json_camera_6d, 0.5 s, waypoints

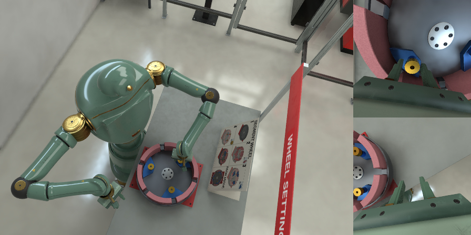R -283 418 1200, 25 61 75, -58 72 -39, 39. L 23 247 1405, -7 44 89, -98 -18 1, 46. Base. Camera 2307, 6 -44 -90
{"right": {"position": [-0.283, 0.418, 1.200], "rotation": [0.777, 0.341, -0.529, -0.579, 0.715, -0.391], "gripper": 0.039}, "left": {"position": [0.023, 0.247, 1.405], "rotation": [-0.160, 0.880, -0.447, -0.984, -0.176, 0.005], "gripper": 0.046}, "base": [0.000, 0.000, 0.000]}

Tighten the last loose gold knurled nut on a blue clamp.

{"right": {"position": [-0.283, 0.418, 1.200], "rotation": [0.777, 0.341, -0.529, -0.579, 0.715, -0.391], "gripper": 0.039}, "left": {"position": [0.023, 0.247, 1.405], "rotation": [0.830, 0.524, -0.192, -0.554, 0.730, -0.401], "gripper": 0.046}, "base": [0.000, 0.000, 0.000]}
